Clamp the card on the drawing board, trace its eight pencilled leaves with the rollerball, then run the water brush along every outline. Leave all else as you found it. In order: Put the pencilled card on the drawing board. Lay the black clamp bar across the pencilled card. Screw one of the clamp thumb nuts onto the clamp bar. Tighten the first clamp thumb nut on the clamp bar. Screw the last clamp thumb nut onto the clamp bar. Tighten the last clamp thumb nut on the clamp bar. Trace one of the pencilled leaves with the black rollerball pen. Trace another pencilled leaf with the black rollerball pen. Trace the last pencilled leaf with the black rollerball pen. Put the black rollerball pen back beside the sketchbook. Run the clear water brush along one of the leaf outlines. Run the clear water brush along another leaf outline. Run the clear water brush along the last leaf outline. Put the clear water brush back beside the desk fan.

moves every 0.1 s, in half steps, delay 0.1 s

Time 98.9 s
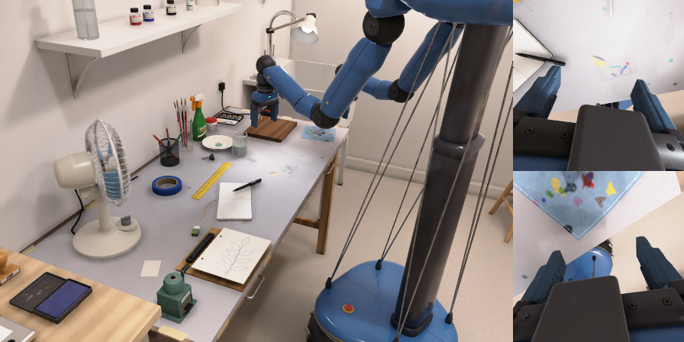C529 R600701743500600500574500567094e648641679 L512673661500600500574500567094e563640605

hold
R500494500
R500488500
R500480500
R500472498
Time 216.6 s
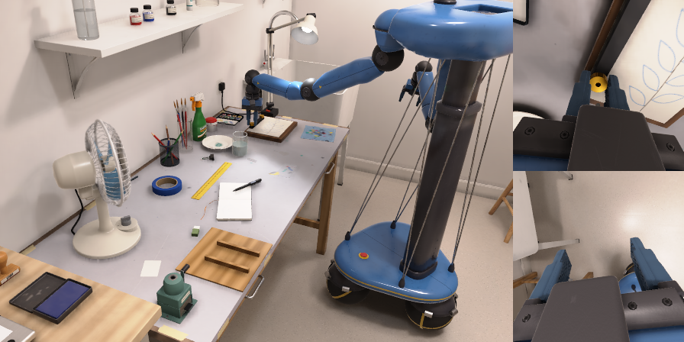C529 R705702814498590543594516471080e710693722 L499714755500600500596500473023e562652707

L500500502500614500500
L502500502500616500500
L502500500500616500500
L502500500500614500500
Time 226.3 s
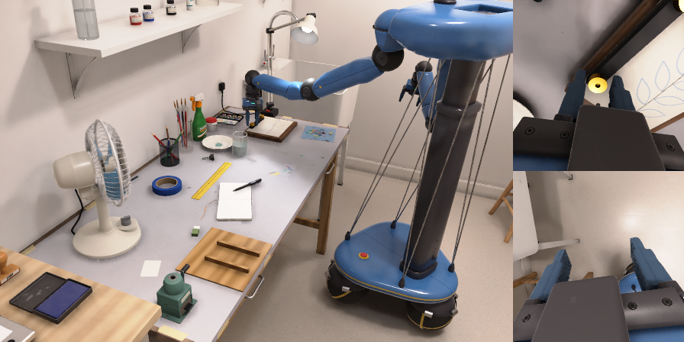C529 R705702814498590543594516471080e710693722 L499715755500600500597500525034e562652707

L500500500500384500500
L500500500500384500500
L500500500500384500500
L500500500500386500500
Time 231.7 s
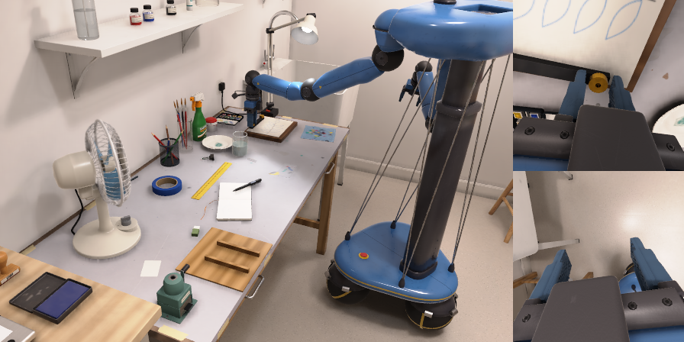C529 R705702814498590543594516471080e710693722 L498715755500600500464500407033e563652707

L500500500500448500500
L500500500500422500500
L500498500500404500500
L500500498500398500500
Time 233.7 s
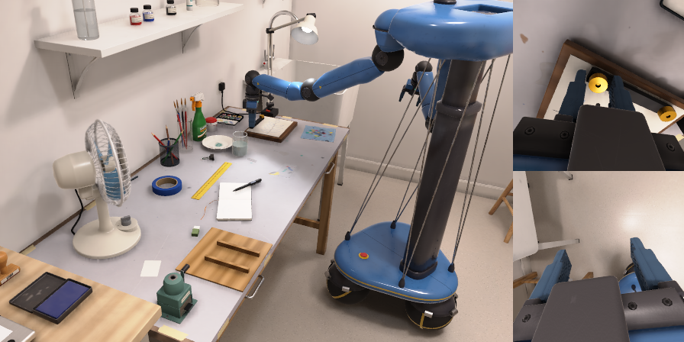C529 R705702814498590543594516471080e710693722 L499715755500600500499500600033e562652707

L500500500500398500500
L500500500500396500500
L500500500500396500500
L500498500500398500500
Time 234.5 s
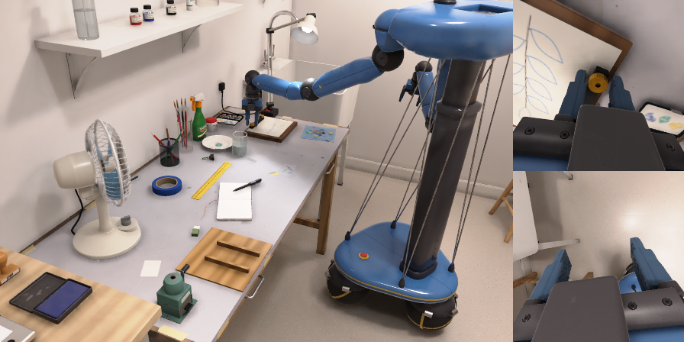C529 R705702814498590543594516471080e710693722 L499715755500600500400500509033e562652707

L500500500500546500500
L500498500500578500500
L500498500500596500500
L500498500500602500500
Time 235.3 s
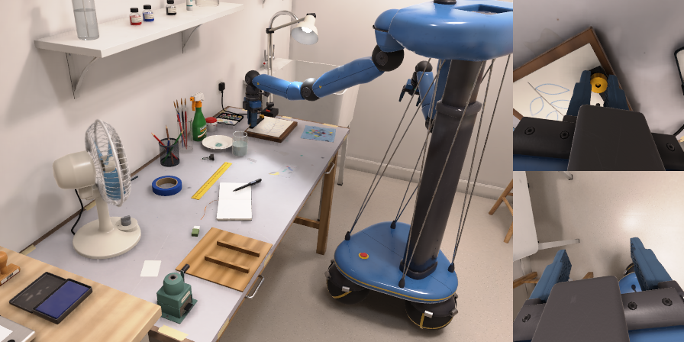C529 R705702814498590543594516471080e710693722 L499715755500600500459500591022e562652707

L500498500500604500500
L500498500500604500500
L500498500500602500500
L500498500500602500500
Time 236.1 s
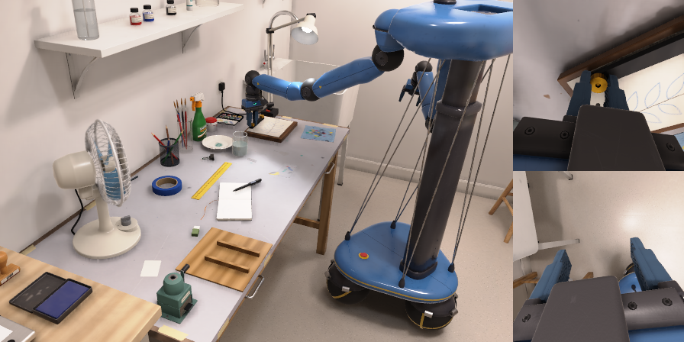C529 R705702814498590543594516471080e710693722 L499715755500600500591500541022e562652707

L500498500500606500500
L500498500500606500500
L500498500500604500500
L500498500500604500500
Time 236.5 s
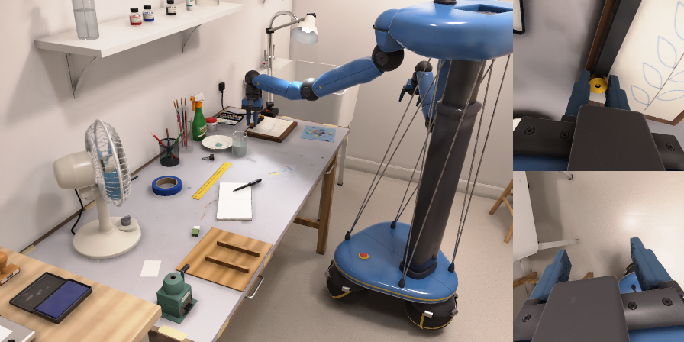C529 R705702814498590543594516471080e710693722 L499715755500600500594500465023e562652707

L500500500500604500500
L500500500500606500500
L500500500500606500500
L500500500500604500500
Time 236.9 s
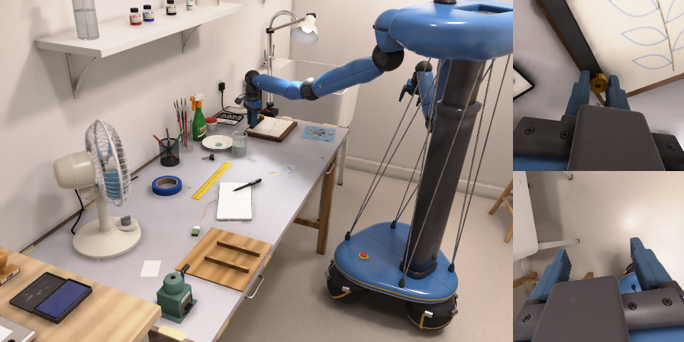C529 R705702814498590543594516471080e710693722 L499715755500600500542500409023e562651707

L500500500500596500500
L500500500502578500500
L500500500502552500500
L500500500500524500500
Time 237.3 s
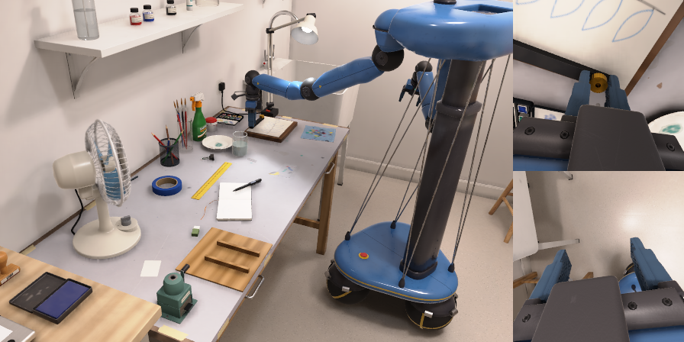C529 R705702814498590543594516471080e710693722 L499715755500600500474500403024e562652707

hold
L500498500500502500500
hold
hold
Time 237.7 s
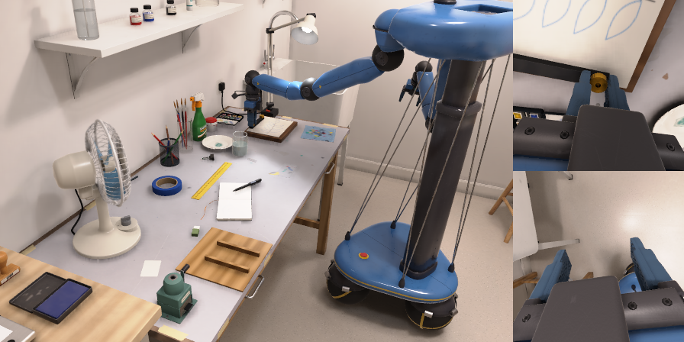C529 R705702814498590543594516471080e710693722 L499715755500600500463500407022e562652707

L500498500500498500511
hold
hold
hold
hold
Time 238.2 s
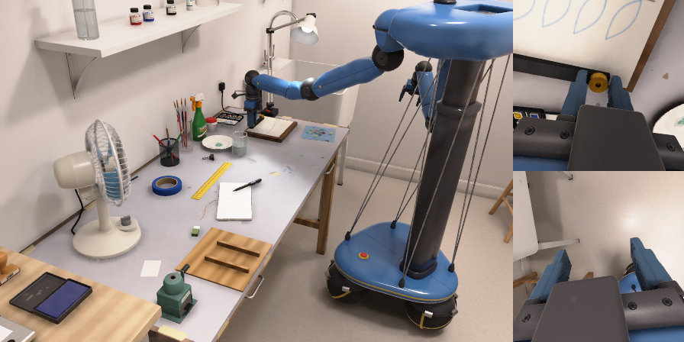C529 R705702814498590543594516471080e710693722 L498715755500600500464500407034e562652707

hold
L500498500
L500492498
L500482492
L499472476500498502500
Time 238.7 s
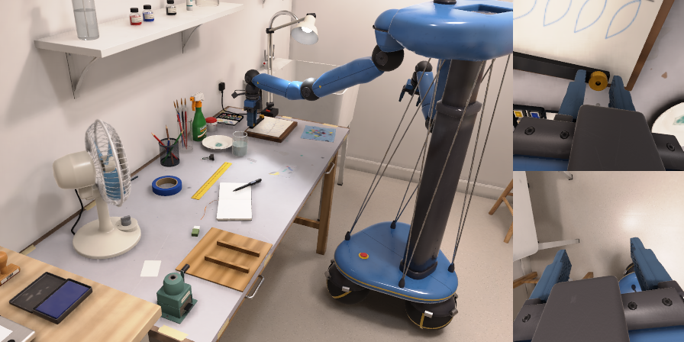C529 R705702814498590543594516471080e710693722 L498713755500600500464500407033e562652707

L499468454500494502507
L498474430502488502500
L495480414506484504521
L493486404510480508500
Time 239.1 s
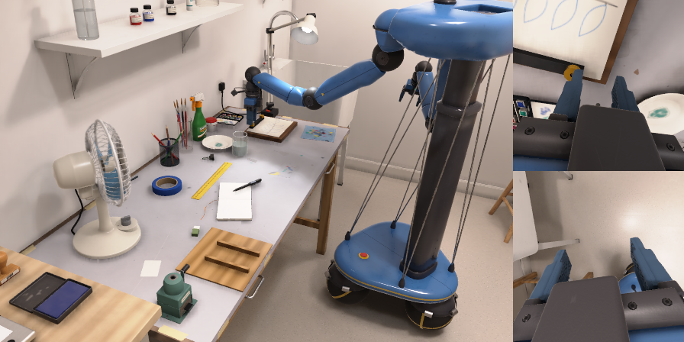C529 R705702814498590543594516471080e710693722 L498707743498600501470501405047e565659701

L491482402514478510508
L491472408518478513500
L491462416522480515500
L492454420522482515500
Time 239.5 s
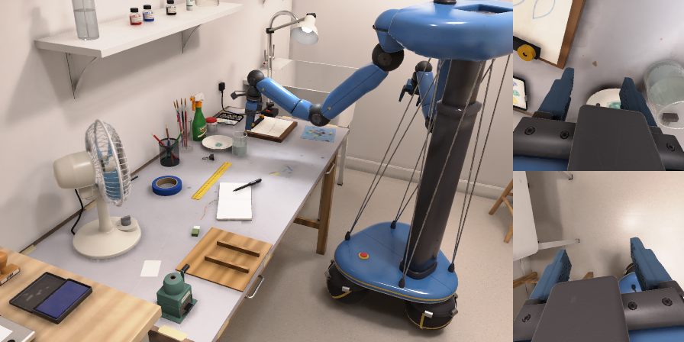C529 R705702814498590543594516471080e710693722 L496702723488598513485511402062e570672686

L492452420524482513500
L491460416524480511500
L489474410522480509500
L491488404518480507500
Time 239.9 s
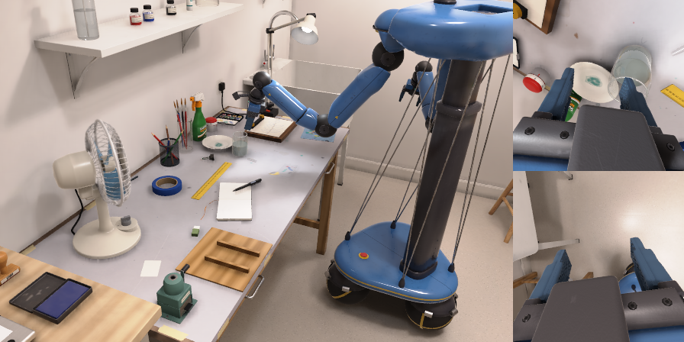C529 R705702814498590543594516471080e710693722 L494692704475593528498529404062e575679674

L491500400514478502500
L493514400508478496500
L495528402502480492500
L497542404496480488500
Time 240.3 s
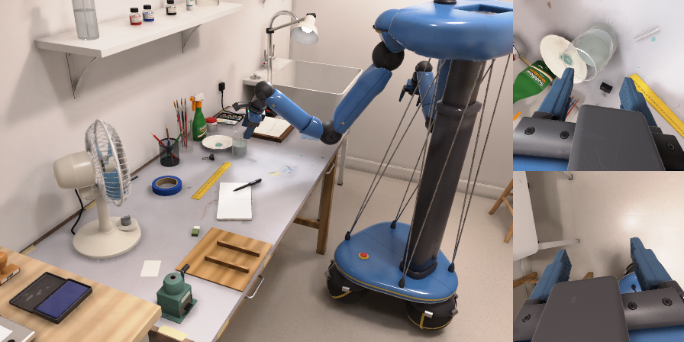C529 R705702814498590543594516471080e710693722 L493694682470590532513537408062e579682663

L497546404492480486500
L497542402488480484500
L497532398483478482500
L499522394483478482500
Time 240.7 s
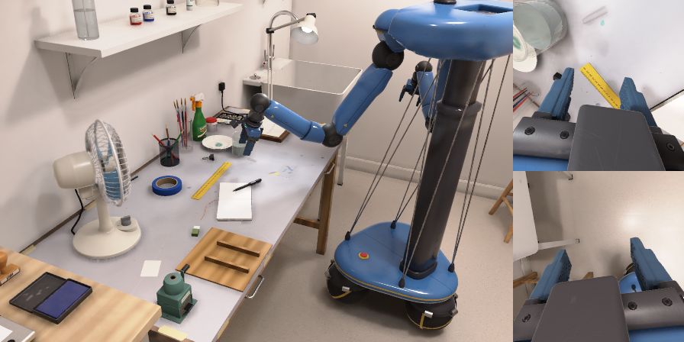C529 R705702814498590543594516471080e710693722 L492703661476595522531529409062e579682657

L499512392483478482500
L499506392482476485500
L497504392482476487500
L497506392484478486500
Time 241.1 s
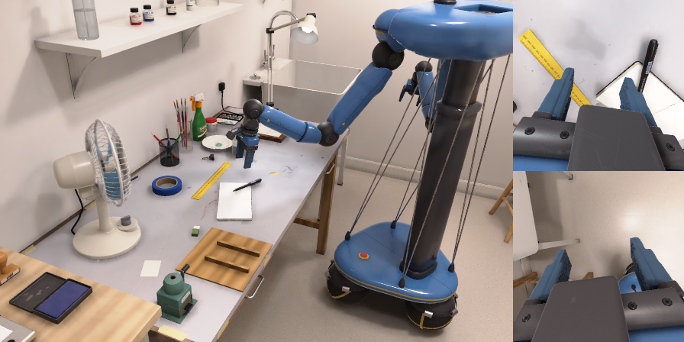C529 R705702814498590543594516471080e710693722 L492706637486599506549512414062e573678651

L497508398486482490500
L497512412490486494500
L498516430494490496500
L499514454
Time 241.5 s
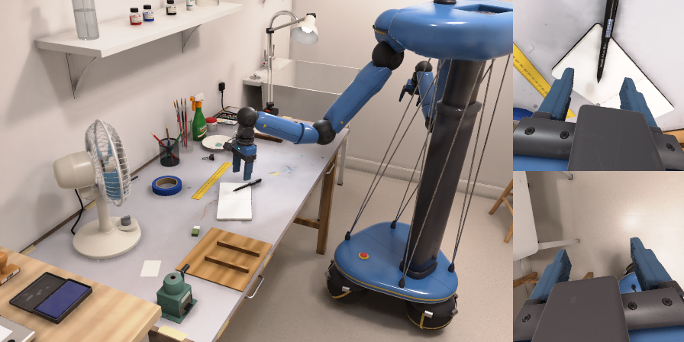C529 R705702814498590543594516471080e710693722 L491709616493600496561501420062e569673643

L499510476
L500504492498500500500
hold
hold
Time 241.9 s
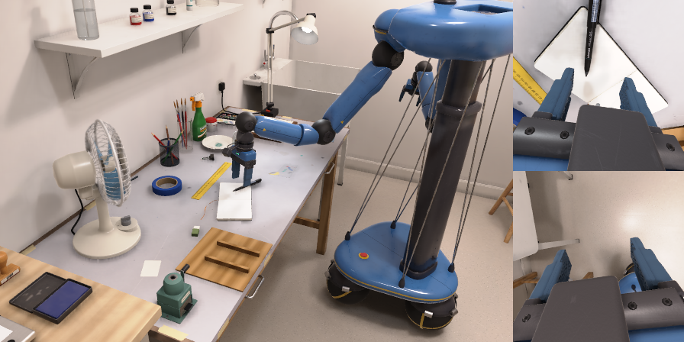C529 R705702814498590543594516471080e710693722 L491711611493600495561500421062e568671641

hold
L500504504500500500496
L502508508500498500482
L506512516
L509518524500498500473
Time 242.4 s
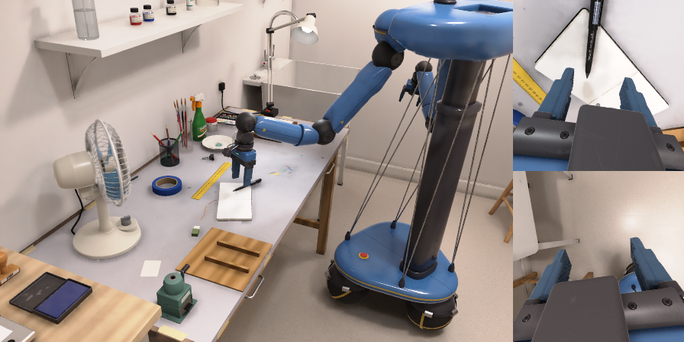C529 R705702814498590543594516471080e710693722 L491711611493600494562500422057e568672641

L509524526500498500500
L507526524500498500496
L507526518500498500500
L502522512
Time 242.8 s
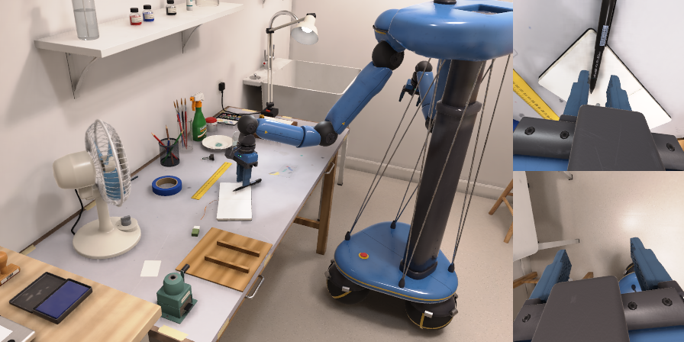C529 R705702814498590543594516471080e710693722 L493716617494600494563500422026e571675644

L502520506
L502516500
L500512498
L500506500
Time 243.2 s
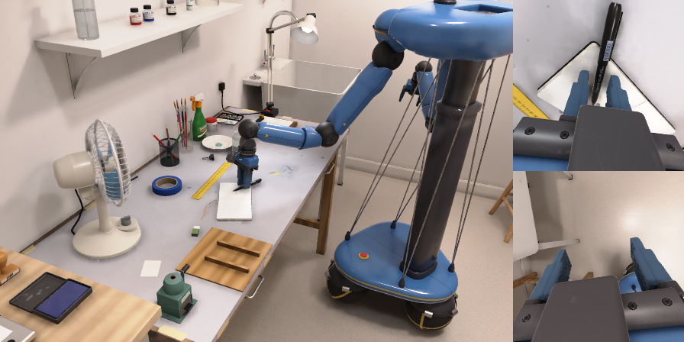C529 R705702814498590543594516471080e710693722 L493721618494600494564500423026e572676645

L500502500
L500500500500498500474
hold
hold
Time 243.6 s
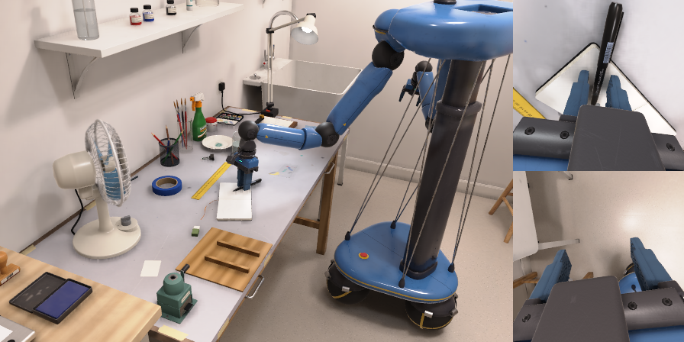C529 R705702814498590543594516471080e710693722 L493722618494600494564500423026e572676645

hold
hold
hold
hold
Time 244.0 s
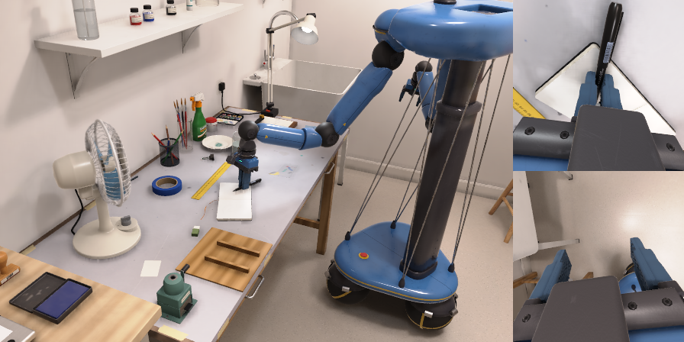C529 R705702814498590543594516471080e710693722 L493722618494600494564500423010e572676645

hold
L500492500
L500480504
L502464514500498502500
L505450526502494504500
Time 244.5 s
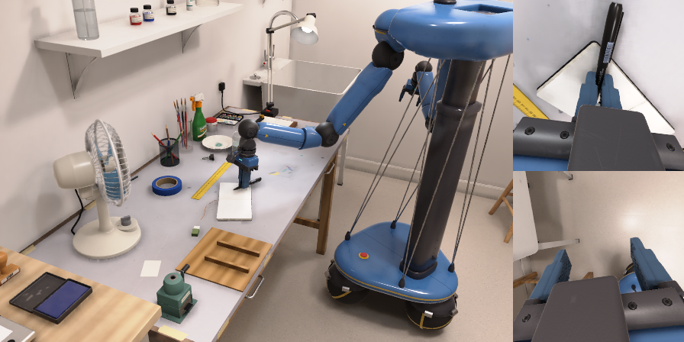C529 R705702814498590543594516471080e710693722 L493720619494600494564500423009e572676645

L509446546504484508500
L512448562504476512500
L514462576506466514500
L515476584507456518500
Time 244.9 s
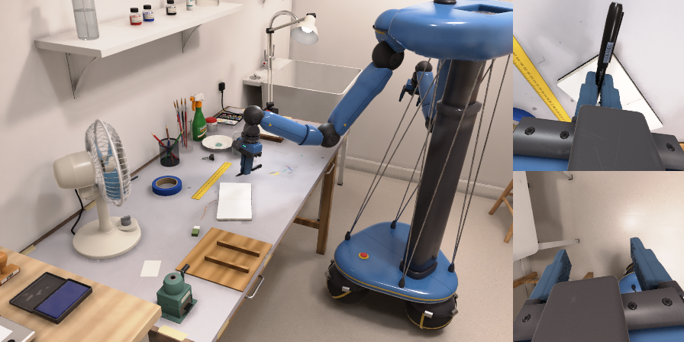C529 R705702814498590543594516471080e710693722 L495709628488599495572506431009e575679649

L515488588507452518500
L517492590509452520500
L517490590511450520500
L517486590513450520500
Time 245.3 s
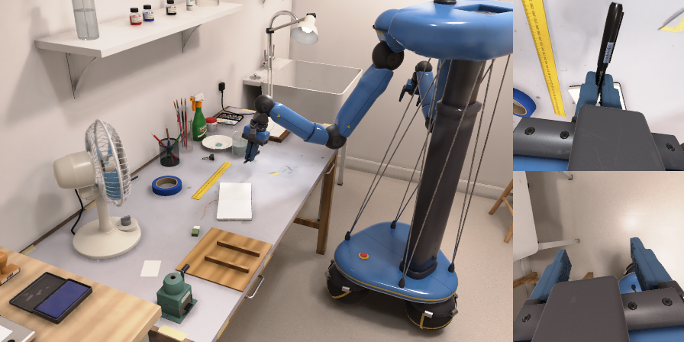C529 R705702814498590543594516471080e710693722 L498705647475597494590520460009e584684658

L515478588515454522500
L515470586517454522500
L515472586519454521500
L515480586521456521500
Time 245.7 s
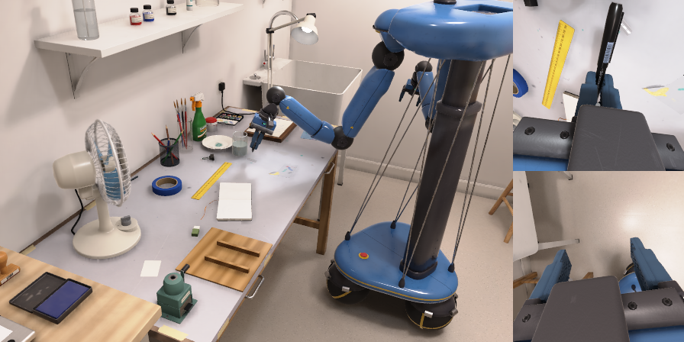C529 R705702814498590543594516471080e710693722 L502700667463592492593537498009e592688665

L515496588523456521500
L515510588523456521500
L517516590525458523500
L517516590527458523500
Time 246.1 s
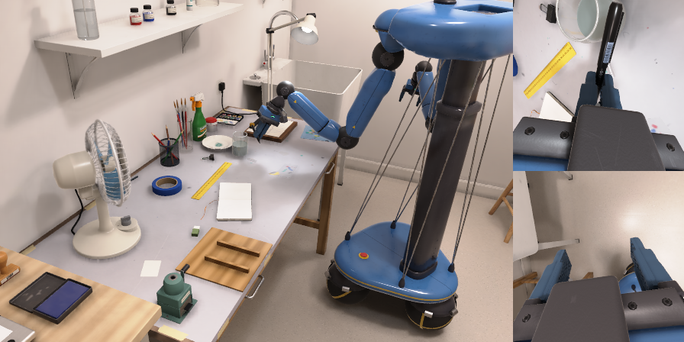C529 R705702814498590543594516471080e710693722 L505699686450586491580549535009e599690670

L515510590529458523500
L515504590531460523500
L517496590533462523500
L517490590533462523500
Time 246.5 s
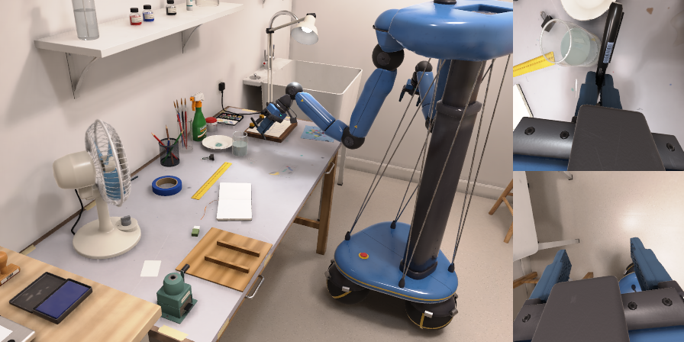C529 R705702814498590543594516471080e710693722 L508701706438578491554551567009e605691673

L517486590535462523500
L517486590537464523500
L517488590537466523500
L517488590539468523500
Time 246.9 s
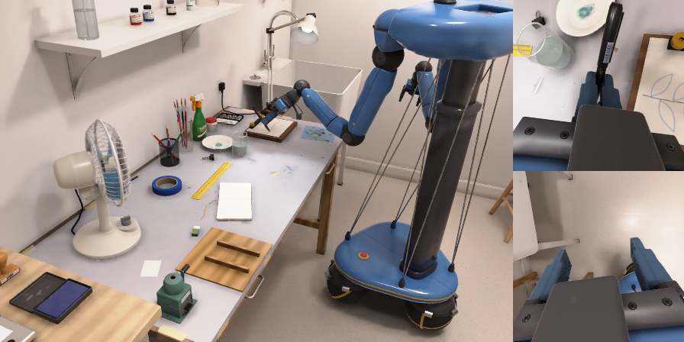C529 R705702814498590543594516471080e710693722 L512699726428568490523538590009e606690679

L517490590539470523500
L517494590537474521500
L519508583531478517500
L516520576524484513500
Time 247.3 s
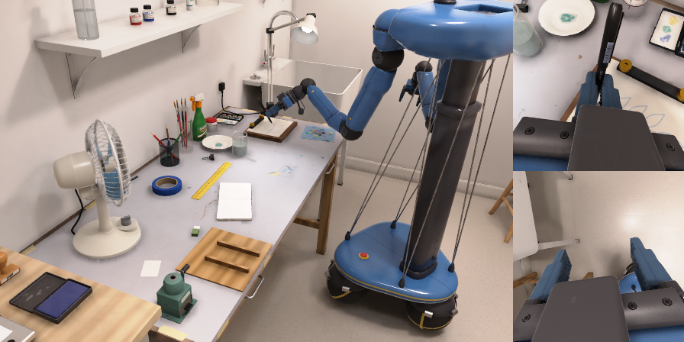C529 R705702814498590543594516471080e710693722 L516697746419558490497512599009e605687689

L512528556514492508500
L507532536506498504500
L505524518
L502512504
